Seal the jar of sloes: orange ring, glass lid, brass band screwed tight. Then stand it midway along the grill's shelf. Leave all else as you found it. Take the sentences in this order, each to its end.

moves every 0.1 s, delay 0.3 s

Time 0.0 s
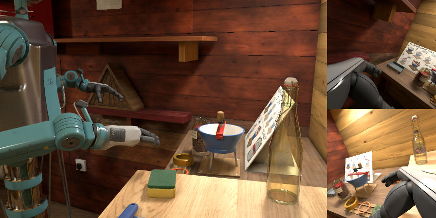C512 R484566458519549585598492482096t515488623i521606624m504606625e381555404 L441562608558552438428499431096t515512623i521394624m504394625e333556588

hold
R501500500498501500500 L505502496499501500500
R503500499495502500500 L513504491498503499500
R506500498491503500500 L523507485498506498500
R508500497488504500500 L530509479497508497500
R510499496485505500500 L535510475496508497500
R510499496484506500500 L537510473496508498500
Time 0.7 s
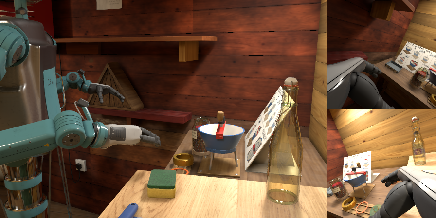C512 R485567457521553582598491481096t515488623i521606624m504606625e382555405 L444563605557550435425498433096t515512623i521394624m504394625e335558589

R511499496484506501500 L538511472496508498500
R511500496484506501500 L538511472496508498500
R510500496484506500500 L537510472497508497500
R510500496484506500500 L537510472497507497500
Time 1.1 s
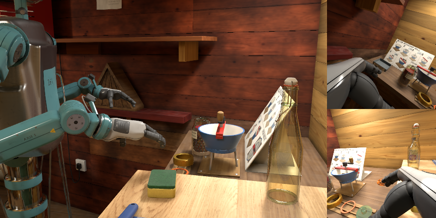C512 R490567455527569568596486476096t515488623i521606624m504606625e386558406 L459567594550545426418498443096t515512623i521394624m504394625e346564593

R510499497484506500500 L535510473497507498500e536511493
R510500497485505500500 L533510474498506498500
R508500497488504500500 L528508478498505499500
R505500498492503500500 L521506484499503499500
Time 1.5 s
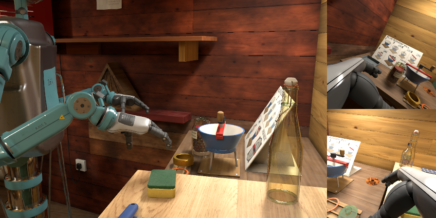C512 R494567453531582548594481472096t515488623i521606624m504606625e393561409 L474572582543539418412499453096t515512623i521394624m504394625e361569594

R503500500495502500500 L512504491499502499500
R501500500
L501500500
hold
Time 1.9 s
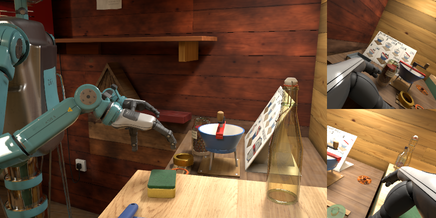C512 R497568451533588533592477470096t515488623i521606624m504606625e399562412 L485575574538536415409499459096t515512623i521394624m504394625e374572591

hold
B501501500
B505509502
L500500500 B513521506
B521534509
B526543511
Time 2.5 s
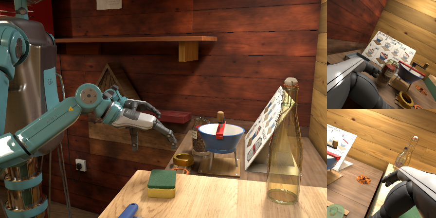C512 R497568451533589532592476469096t515488623i521606624m504606625e400563412 L485575574538535415409499459096t515512623i521394624m504394625e375572591

B527546512
B525542511
B521534509
B514522506
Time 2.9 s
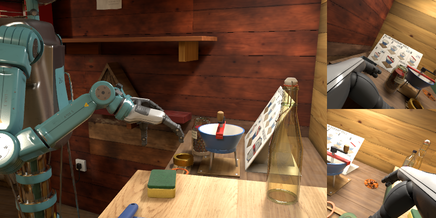C512 R505568468533589532593476472096t515488623i521606624m504606625e408563427 L490575590540535416410499457096t515512623i521394624m504394625e379572605

hold
hold
R499501497 L500499496 B500500500
R499506502499502500500t500506501i500494501m500494500 L509502493
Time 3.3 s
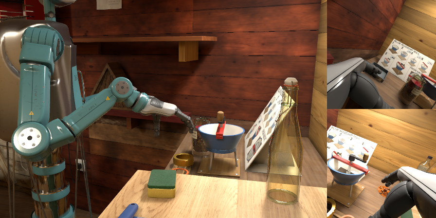C512 R513568489532589533594476474096t515488623i521606624m504606625e417563445 L494575611542535417411499455096t515512623i521394624m504394625e383572622

R499511507497504501500t500510501i500490501m500489500 L520506488
R497516507495505501500t500510503i500493502m500495500 L529508477e523501498
R497520505495506501500t500502500i500499500 L535509468e528499502
R497523508494507502500t500502500i500498500m500497500 L540512468e533498501
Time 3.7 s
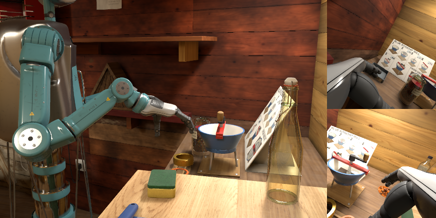C512 R513569489532589532593476474096t515489623i521604625m504605625e417563446 L495575609542535417411499454096t515512623i521394624m504394625e384572621

R497525510493508502500t500510501i500493501m500495500 L542513467500499500500e536496500
R497525509493508501500t500500499i500500499m500498500 L542512465e538493501
R496525508494508501500t500503500i500499500m500499500 L541511465e540490500
R496522508494507502500t500512500i500493500m500495500 L539511467501498499500e540489497
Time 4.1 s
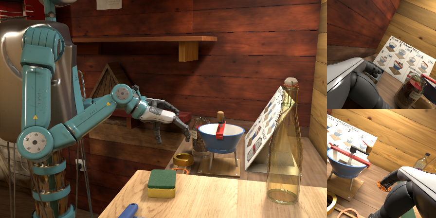C512 R511577492532592523591476467086t515497625i521597626m504599625e416567453 L509579598542535416411499455096t515512623i521394624m504394625e396572621

R497518507495506501500t500498500i500500499m500499500 L536511470
R498514505496504501500i500502499 L528509476
R498512504497503501500t500491499 L520505482
R499507503 L510503491
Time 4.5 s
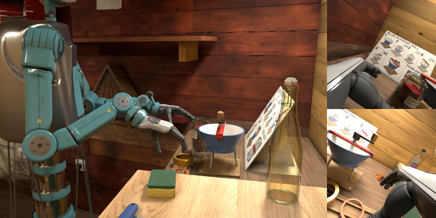C512 R510587495532594511588474460076t515503625i521593626m504595625e413571463 L527584584543535417411500454096t515512623i521394624m504394625e412568621

Rm500501500
hold
hold
R504504502499500504500
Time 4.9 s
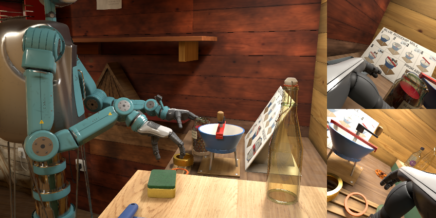C512 R509592497532595505586473457081t515499625i521595625m504595625e412572467 L535586576544535417412500453096t515512623i521394624m504394625e422565616

R509510505499500509500
R514515508498501513500
R516517510498500515500
R515517510498500516500e538496510
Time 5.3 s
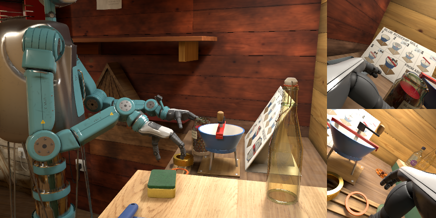C512 R510593497528596504587476457082t515498624i521595625m504595625e413572468 L535587576544535418412501453096t515512623i521394624m504394625e422565616

R513517509498500515500e537493503
R510516505498500510500e525494502
R507516504499500505500t500502500i500496500m500497500
R503516502t500508500i500494500m500492500 L500500500
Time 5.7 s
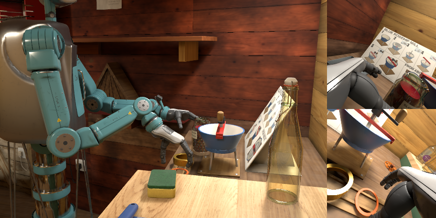C512 R515600501507600501590494457082t515498624i521595625m504595625e427572473 L535587576544535418412500453096t515512623i521394624m504394625e421565616

R501515501t500505500i500494500m500495500
R500510500t500504500i500494500m500495500
Rt500504500m500496500
Rt500502500m500499500
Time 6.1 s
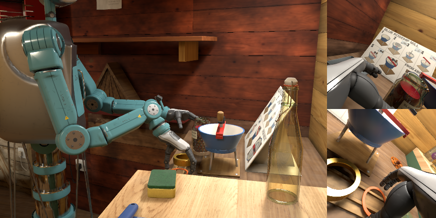C512 R518607502500600500590500457073t515503625i521591625m504591625e434571475 L535587576544535418412500453096t515512623i521394624m504394625e422565616

Rt500504500i500497500m500499500
hold
Rt500504500i500497500m500498500
Rt500504500i500497500
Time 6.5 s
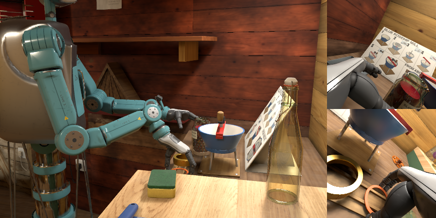C512 R518609502500600500590500457066t515506624i521586625m504587625e433571475 L535587576544535418412500453096t515512623i521394624m504394625e422565616

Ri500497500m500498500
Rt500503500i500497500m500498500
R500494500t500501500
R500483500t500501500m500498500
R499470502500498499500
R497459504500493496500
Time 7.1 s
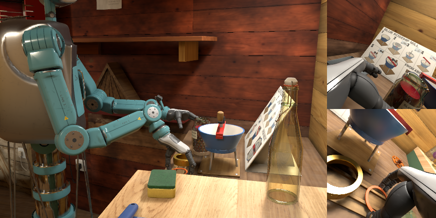C512 R518609502500600500590500457060t515510624i521583625m504585625e433571475 L536587576544535418412500453096t515512623i521394624m504394625e422565616

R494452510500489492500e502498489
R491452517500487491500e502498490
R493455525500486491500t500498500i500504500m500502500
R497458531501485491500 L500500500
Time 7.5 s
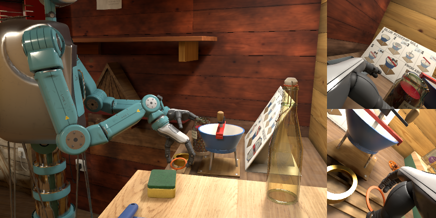C512 R517597503503600500592497461058t515510624i521582625m504583625e434570474 L536587576544535418412500453096t515512623i521394624m504394625e422565616

R501469529501488493500
R501485516501494496500
hold
hold
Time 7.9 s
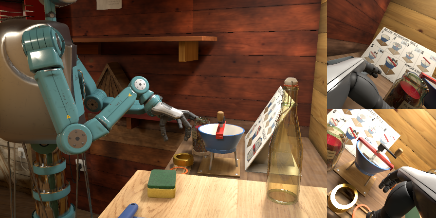C512 R515578513517599503597484480060t515509624i521584625m504585625e436569472 L535587576544535418412500453096t515512623i521394624m504394625e422565616

R498506494501503499500t500499500m500501500
R495513487502506498500t500494500i500506500m500507500
R492521479503509496500t500490500i500510500m500510500
R490526473504511495500
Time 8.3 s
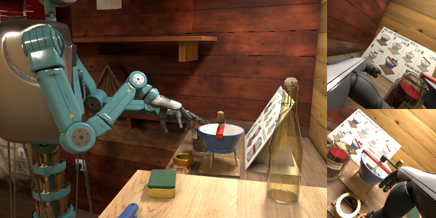C512 R516574517520598504597481485062t515508624i521585625m504585625e438569474 L535587576544535418412500453096t515512623i521394624m504394625e422565616

R489529472504512495500
R490527474503512495500
R493521480502510496500
R495514486502507497500
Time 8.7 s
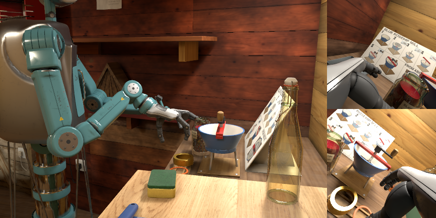C512 R513582509525597506594477473079t515500625i521594625m504594626e427571469 L535587576544535418412500453096t515512623i521394624m504394625e422565616

R497507493
R499503498
hold
hold
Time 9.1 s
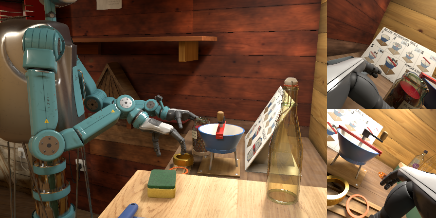C512 R510591501531595506587474459082t515498624i521595625m504595625e416572466 L535587576544535418412500453096t515512623i521394624m504394625e422565616

hold
R504505503499500504500
R509510505499500509500
R513515508498500513500e529500512
R515517509497500515500
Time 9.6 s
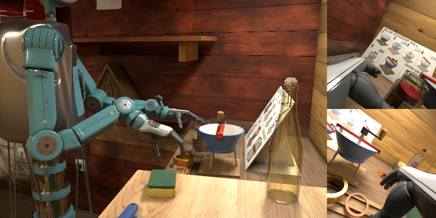C512 R510592500532595506587473458082t515498624i521595625m504595625e415572466 L535587576544535418412500453096t515512623i521394624m504394625e422565616

R515518509497500516500
R513517508498500515500
R509516506498500510500
R506516504499500505500t500503500i500496500m500497500
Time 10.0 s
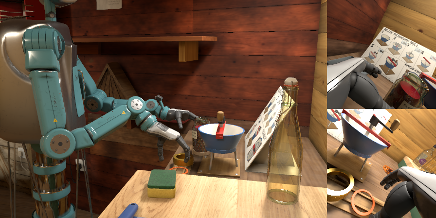C512 R514597503516599503590487459082t515498624i521595625m504595625e425572471 L536587576544536418412500453096t515512623i521394624m504394625e422565616

R503516503t500508500i500494500m500495500e505498498
R501515501t500506500i500494500e502499494
R500510499t500504500i500494500m500495500
Rt500504500i500495500m500495500
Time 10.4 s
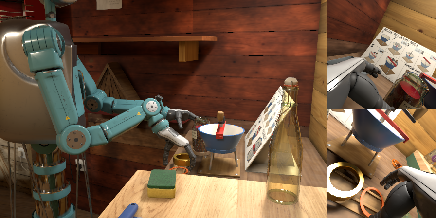C512 R517605505500600500591500459081t515499624i521595625m504595625e434571477 L536587576544535418412500453096t515512623i521394624m504394625e422565616

Rt500501500i500498500m499500500
Rt500504500i500497500m500499500
hold
Rt500504500i500497500
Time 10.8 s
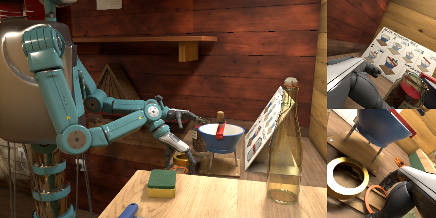C512 R518609506500600500591500459068t515505624i521587625m504588625e434571475 L536587576544536418412500453096t515512623i521394624m504394625e422566616

Rt500504500i500497500m500498500
Ri500497500
Rt500503500i500496500m500498500
R500494500i500497500m500498500
R500484500
R499471502500498498500
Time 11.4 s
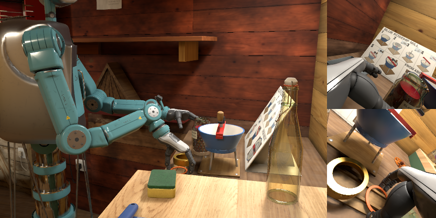C512 R518609506500600500591500459061t515509624i521584625m504587625e434571475 L535587576544535418412500453096t515512623i521394624m504394625e422566616

R497459504500495494500m500499500
R494453509500492491500
R491453516500489489500
R492456525500487489500e503498497
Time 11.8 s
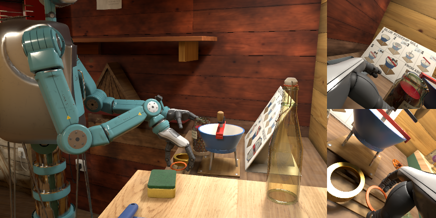C512 R517602506501600500591499460058t515510624i521582625m504585625e435570475 L536587576544535418412500453096t515512623i521394624m504394625e422566616

R496459531501487489500e509497502
R504463535501487490500
R512469538501486492500
R521474539502486493500
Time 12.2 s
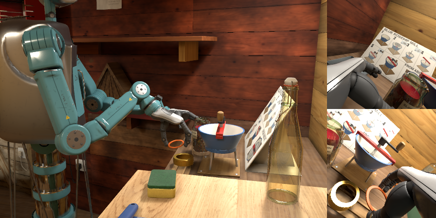C512 R515583512516599502595485474057t515511624i521582625m504584625e435570473 L535587576544535418412500453096t515512623i521394624m504394625e422565616

R528479537502486494500
R532484534502487495500e532484507
R535489531502488497500e534480501
R532493524502490498500e527483502
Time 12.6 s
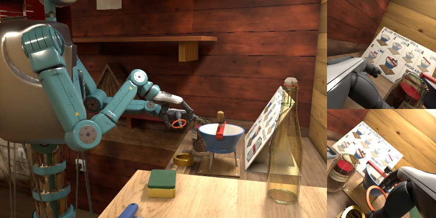C512 R520569528527596507596473492057t515511624i521582625m504584626e443568478 L535587576544535418412500453096t515512623i521394624m504394625e422565616

R524496518502492498500e517489505
R515498511e509494503
R507499504501498499500e503498501
hold
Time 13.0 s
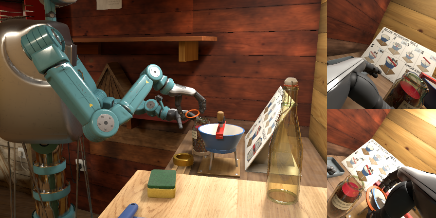C512 R533564541530594514595468508057t515511624i521582625m504584626e456561481 L536587576544536418412500453096t515512623i521394624m504394625e422565616

R500501500501500500500
hold
R500501501500500501500
R503502506498500504500e510492502
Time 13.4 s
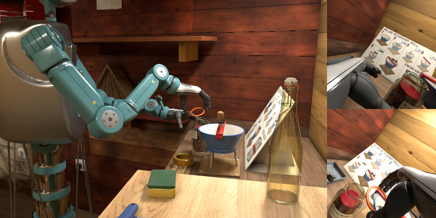C512 R537563544531594517594467511057t515511624i521582625m504584625e458559482 L535587576544535418412500453096t515512623i521394624m504394625e422565616

R506503512496500507500e520483506
R511505518494500510500e527476514
R513507522493500513500e529471523
R513507523493500515500e526470530
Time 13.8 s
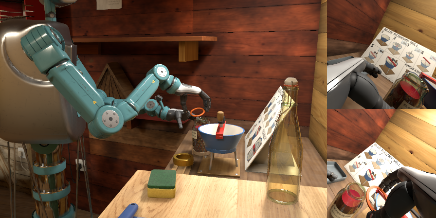C512 R538564545529594516594469511057t515511624i521582625m504584626e460558482 L535587576544535418412500453096t515512623i521394624m504394625e422565616

R512506523493500514500
R509507519494500511500
R506508513496500507500
R503510506
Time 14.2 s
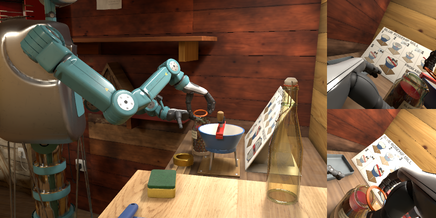C512 R542567553512599507598488513057t515511624i521582625m504584626e471547491 L536587576544536418412500453096t515512623i521394624m504394625e422565616

R502512502500500501500
R500511500t500498500i500502501m500501500
R500506500t500494500i500506501m500505500
R500502500t500492500i500509500m500507500
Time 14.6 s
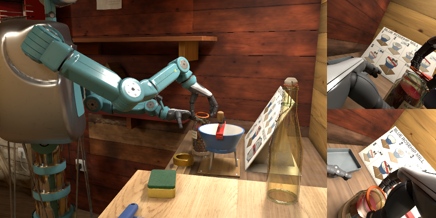C512 R544570559500600500599500514057t515511624i521582625m504584626e474540501 L535587576544535418412500453096t515512623i521394624m504394625e422565616

R500501500
R500502500
R500503500
R500503500
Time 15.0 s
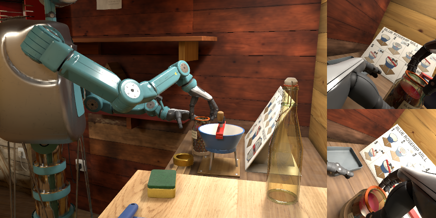C512 R544573559500600501599500514067t515506625i521587626m504588626e473541501 L535587576544535418412500453096t515512623i521394624m504394625e422565616

R499502500
R496501500
R494501499
hold
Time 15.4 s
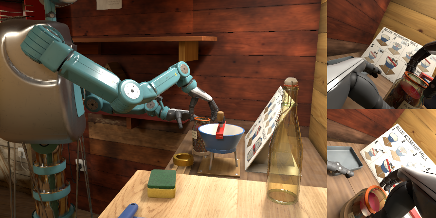C512 R544574559500600501599500514073t515503624i521591625m504591625e473541501 L535587576544535418412500453096t515512623i521394624m504394625e422565616

R499499500
R502495500
R504490501
R504480501
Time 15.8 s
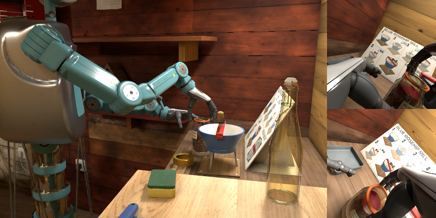C512 R543575558500600501599500514074t515503624i521592625m504592625e472543500 L535587576544535418412500453096t515512623i521394624m504394625e422565616

R502474500
R501480500
R500492500
hold
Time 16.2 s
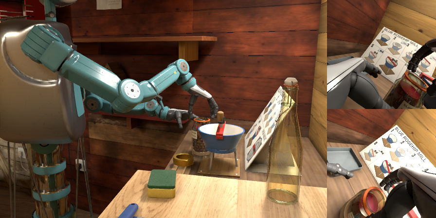C512 R544571559499600501599500514074t515503624i521591625m504592626e474540501 L535587576544535418412500453096t515512623i521394624m504394625e422565616

hold
R498497488499496498500t500503500i500497500m500497500
R495494475499492496500t500508500i500491500m500492500
R490492460499488495500t500512500i500487500m500488500
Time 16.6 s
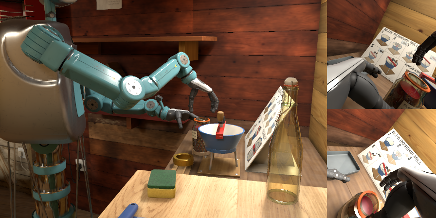C512 R544565559500600501599500514074t515503624i521591625m504592626e475538501 L535587576544535418412500453096t515512623i521394624m504394625e422565616

R485492452498485495500t500511500i500488500m500488500
R479495448497483494500t500511500i500493500m500489500e487514438
R475499448497483494500t500503500i500495500m500494500e481511435
R472504449497482495500t500502500i500496500m500496500
